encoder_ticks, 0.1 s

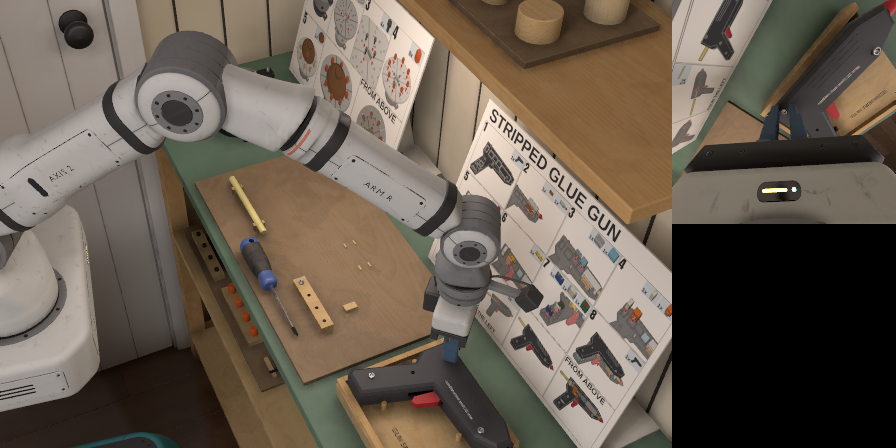R joints 24 47 78 0 56 -168, 649 -256 75, 0 0 -100, -58 -81 0, 13. Torso joints 520. Base. Camera 290 -936 1035, 20 69 -69, 96 -27 0
2316,2580,2933,2049,2683,139,13,520,0,0,2048

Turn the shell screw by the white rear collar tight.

2315,2579,2934,2046,2682,142,2,520,0,0,2048
